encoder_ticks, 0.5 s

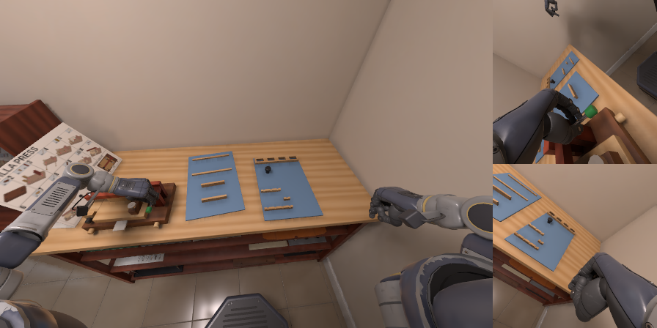R joints 106 42 -52 129 65 -105 -7, 304 -390 261, -1 0 -100, 100 1 -1, 0, tips 21 44 80, 17 48 124, 6 44 75, -10 40 66, -22 38 59. L joints 63 68 -84 55 115 -83 -109, 505 346 119, 17 -14 -97, 3 99 -14, 4, tips 15 -37 125, 24 -57 125, 7 -56 125, -10 -43 56, -22 -42 51. Torso joints 688. Base. Camera 114 -7 701, 70 -6 -72, -9 -100 0
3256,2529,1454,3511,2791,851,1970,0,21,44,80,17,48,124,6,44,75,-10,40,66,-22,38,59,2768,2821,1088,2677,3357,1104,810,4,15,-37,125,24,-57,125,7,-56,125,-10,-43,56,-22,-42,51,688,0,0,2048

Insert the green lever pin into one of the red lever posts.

3256,2529,1454,3511,2790,851,1970,0,21,44,80,17,47,125,6,44,74,-10,40,67,-22,38,59,2767,2820,1088,2678,3356,1105,812,15,15,-32,125,23,-61,126,7,-62,125,-10,-42,57,-22,-42,52,688,0,0,2048
